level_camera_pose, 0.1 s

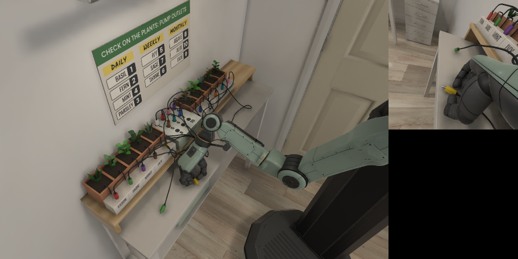R 6 884 561, 11 98 -18, -84 0 -54, 9, tips 22 36 129, 24 76 131, 8 52 89, -13 48 80. Base. Camera 884, 0 72 70, 100 0 0
R501721390511598482416500446009t500500500i500500500m500500500r500500500 B500500500

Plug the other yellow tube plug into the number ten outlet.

R501722390511598482416500446004t500502500i500495500
